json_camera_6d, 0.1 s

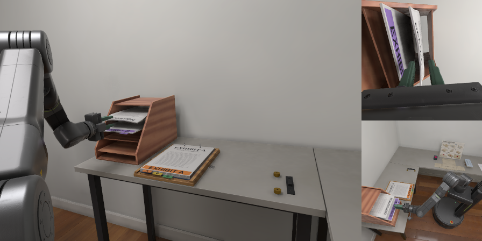R -317 4 1068, 42 -23 88, -6 -97 -23, 27. Base. Camera 1209, -6 -97 -23
{"arm": {"position": [-0.317, 0.004, 1.068], "rotation": [-0.906, -0.045, 0.420, -0.058, -0.971, -0.230], "gripper": 0.027}, "base": [0.000, 0.000, 0.000]}

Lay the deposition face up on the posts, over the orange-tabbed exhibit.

{"arm": {"position": [-0.310, 0.001, 1.082], "rotation": [-0.907, -0.045, 0.420, -0.058, -0.971, -0.231], "gripper": 0.027}, "base": [0.000, 0.000, 0.000]}
